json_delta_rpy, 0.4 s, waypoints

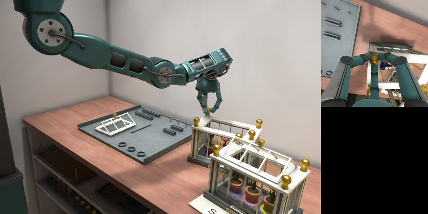R 686 -98 186, 16 -1 -99, -20 -98 -2, 19, tips 0 -18 152, 15 9 152, -15 9 152. Base. Camera -224 -667 573, 69 64 -34, 69 -73 2

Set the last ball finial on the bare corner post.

{"arm": {"position": {"x": -0.1, "y": 0.8, "z": -1.2}, "rotation": {"roll": 0.0, "pitch": 0.0, "yaw": -18.8}, "grip": 0.03, "thumb": {"thumb_x": 0.0, "thumb_y": 9.1, "thumb_z": -4.1}, "index": {"index_x": -9.0, "index_y": -10.0, "index_z": -5.1}, "middle": {"middle_x": 8.0, "middle_y": -8.0, "middle_z": -4.9}}}
